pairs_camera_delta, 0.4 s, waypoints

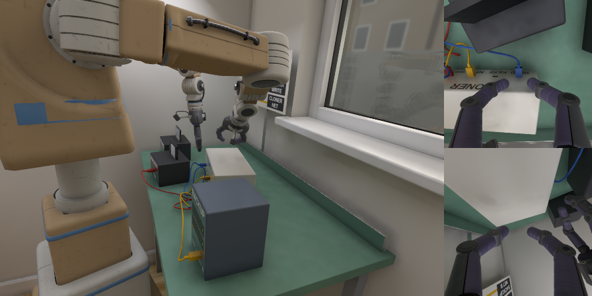R 25 -29 959, -21 45 87, -95 -30 -7, 27, tips 0 -22 146, 0 22 146. L -93 -6 999, 6 96 27, -19 -25 95, 27, tips 0 22 146, 0 -21 146. Base. Camera 446, 4 -94 -33

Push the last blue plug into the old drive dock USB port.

R: position x=+21 y=+23 z=-56 rotation rx=-18.3 ry=+17.1 rz=+20.2 grip=+1 thumb thumb_x=+0 thumb_y=+0 thumb_z=+0 index index_x=+0 index_y=+0 index_z=+0 | L: position x=+6 y=-13 z=+1 rotation rx=+0.2 ry=-0.9 rz=-1.4 grip=+1 thumb thumb_x=+0 thumb_y=+0 thumb_z=+0 index index_x=+0 index_y=-1 index_z=+0 | base forward=+0 left=+0 turn_left=+0.0
